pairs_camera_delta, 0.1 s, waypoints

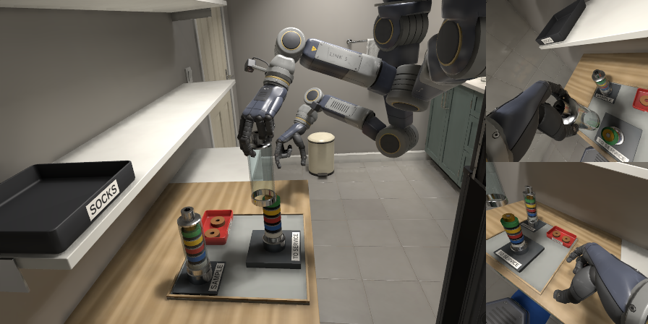R 161 5 1087, 11 99 -3, -99 11 -1, 45, tips 15 6 125, 15 87 125, 6 44 74, -10 40 66, -21 39 59. L 38 -38 756, 10 91 40, 67 -35 65, 52, tips 15 -14 124, 24 -81 126, 5 -81 125, -10 -43 56, -22 -42 51. Base. Camera 632, -10 -91 -40

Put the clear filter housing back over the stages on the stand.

R: grip=-1 thumb thumb_x=+1 thumb_y=+0 thumb_z=+0 index index_x=+0 index_y=+0 index_z=+0 middle middle_x=+0 middle_y=+0 middle_z=+0 ring ring_x=+0 ring_y=+0 ring_z=+0 little little_x=+0 little_y=+0 little_z=-1 | L: position x=+19 y=-16 z=+48 rotation rx=-1.0 ry=-11.6 rz=-5.4 grip=-14 thumb thumb_x=+2 thumb_y=-34 thumb_z=-9 index index_x=-2 index_y=+17 index_z=-2 middle middle_x=+0 middle_y=+18 middle_z=-5 ring ring_x=+0 ring_y=+0 ring_z=+0 little little_x=+1 little_y=+1 little_z=+1 | base forward=+0 left=+0 turn_left=+0.0
